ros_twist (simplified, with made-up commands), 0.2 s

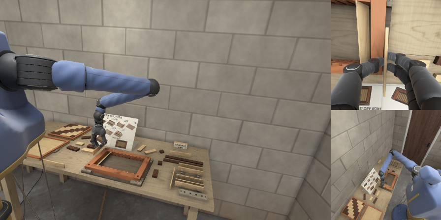R 509 -344 103, -1 4 -100, 35 94 3, 1, tips 0 -13 176, 15 10 178, -15 11 178. Base. Camera -637 -641 790, 94 -18 -29, -16 -98 9

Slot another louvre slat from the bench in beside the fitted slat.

twist: {linear: {x: -0.081, y: -0.078, z: 0.032}, angular: {x: 0.51, y: -0.13, z: 0.00}}
gripper: {position: 0.000}
thumb: {thumb_x: 0.000, thumb_y: 0.000, thumb_z: 0.000}
index: {index_x: 0.000, index_y: 0.000, index_z: 0.000}
middle: {middle_x: 0.000, middle_y: 0.000, middle_z: 0.000}
cmd_vel: {linear: {x: 0.000, y: 0.000}, angular: {z: 0.01}}
